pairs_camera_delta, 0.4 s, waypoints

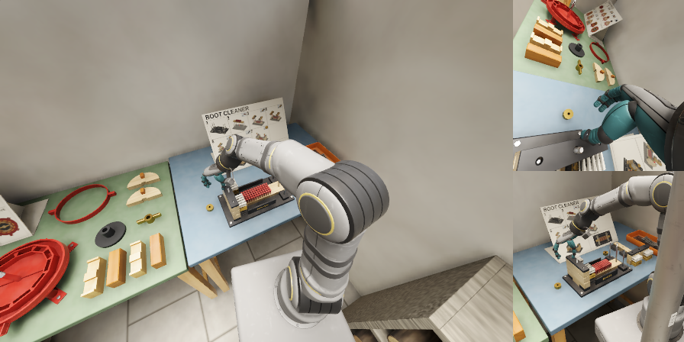R -150 54 626, 1 69 72, -96 -19 20, 46, tips 13 10 104, 20 68 105, 5 68 105. Base. Camera 658, 0 -68 -74

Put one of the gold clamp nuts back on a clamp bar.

position x=-30 y=+18 z=+16 rotation rx=+1.0 ry=+23.5 rz=+25.5 grip=-1 thumb thumb_x=-1 thumb_y=+0 thumb_z=+0 index index_x=+0 index_y=-1 index_z=+0 middle middle_x=+0 middle_y=+0 middle_z=+0 | base forward=+1 left=+0 turn_left=-0.1
